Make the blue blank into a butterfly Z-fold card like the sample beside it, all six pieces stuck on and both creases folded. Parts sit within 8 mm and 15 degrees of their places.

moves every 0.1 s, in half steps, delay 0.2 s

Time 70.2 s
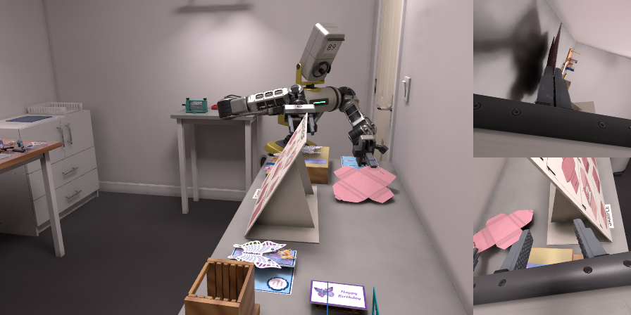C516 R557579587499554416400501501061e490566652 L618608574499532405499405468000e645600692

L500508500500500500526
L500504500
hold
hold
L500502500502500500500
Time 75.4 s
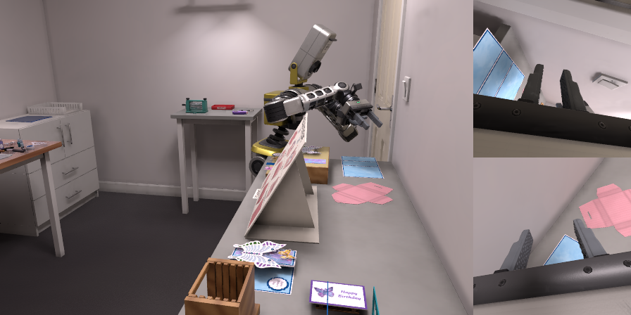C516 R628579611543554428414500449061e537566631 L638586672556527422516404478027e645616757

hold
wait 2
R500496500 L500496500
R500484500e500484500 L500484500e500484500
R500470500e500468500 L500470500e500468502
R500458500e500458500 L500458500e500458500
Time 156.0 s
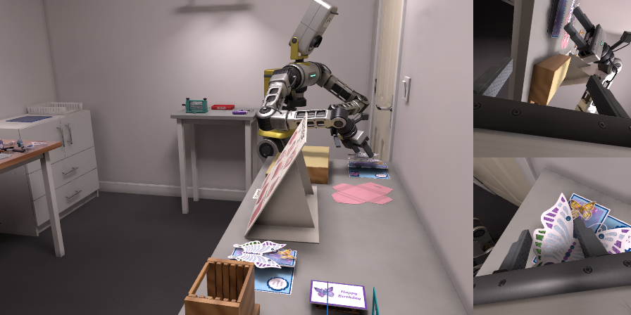C516 R627611629559574532548500412063e530575642 L613603679492534406492406466110e666583785

R502522502
R500514502
R500508500500500500510
R500504500500500500509
hold
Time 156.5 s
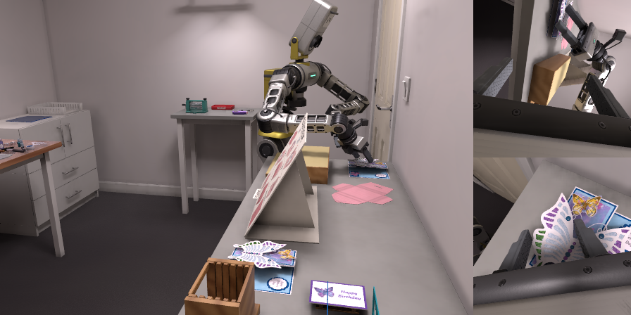C516 R628617630559574532549500413063e530577643 L613603679492534406492406466110e666583785

hold
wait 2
R500486500
R498474498500500500464
R492480486
R484496474500500500460
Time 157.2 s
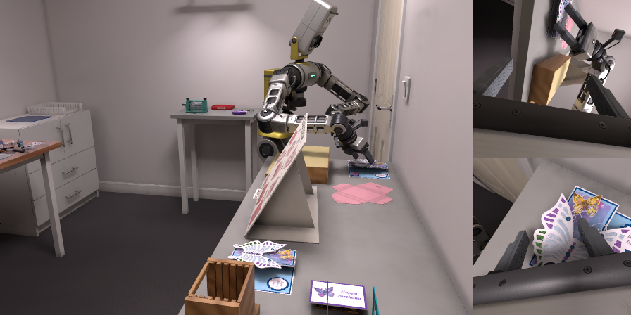C516 R628615630559574532549500413072e530576643 L613603679492534406492406466110e666583785

R480502468500500500464
R480504470
R488506484
R496510494
R500518500
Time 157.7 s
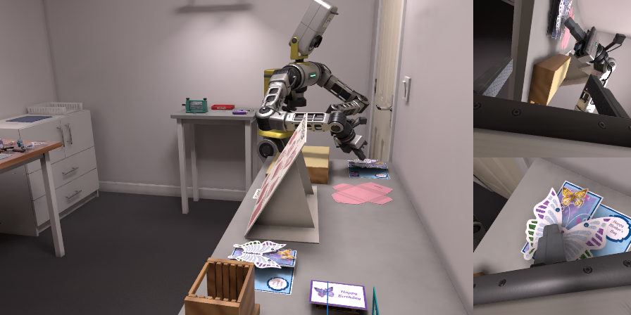C516 R624614624559574532549500413000e529574642 L613603680492534406492406466110e666583785

R500522500
R500516500
hold
hold
R498494500
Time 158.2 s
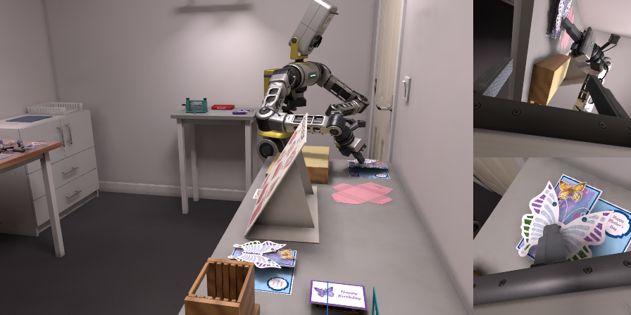C516 R623616623559574532549499413000e529575643 L613603680492534406492406467110e666583785

R498474500
R498460498
R490458494500500500540e492486496
R474450486500500500540
R458438477500500500540
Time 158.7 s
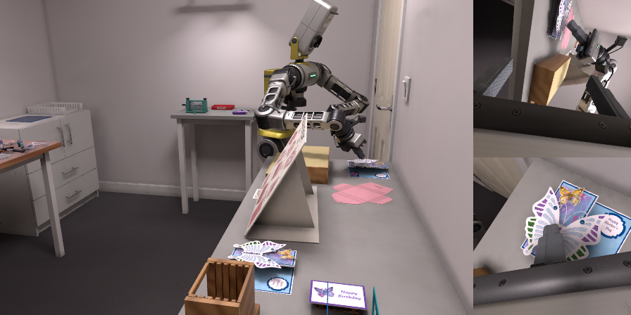C516 R623611623559574532549500413003e528573642 L613603680492534406492406466110e666583785

R446434471500500500540
R442444469500500500540
R452464473500500500530
R466482482
R482494492
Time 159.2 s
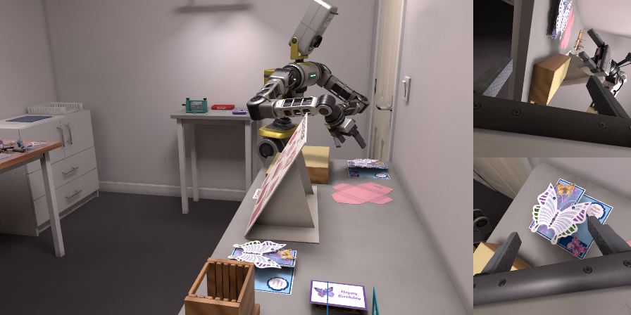C516 R609595615559574532548499412110e520563641 L613603680492534406492406466110e666583785

hold
hold
hold
hold
hold
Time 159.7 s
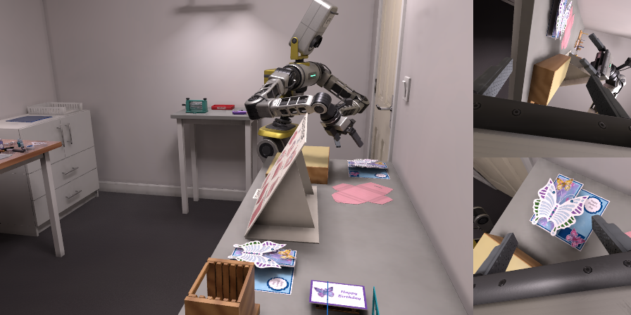C516 R607594614559574532548499412110e519563642 L613603680492534406492406466110e666583785

hold
hold
hold
hold
hold
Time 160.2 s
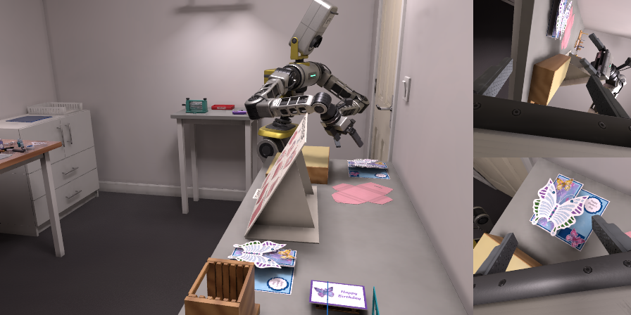C516 R607594614559574532548499412110e519563642 L613603680492534406492406466110e666583785

done
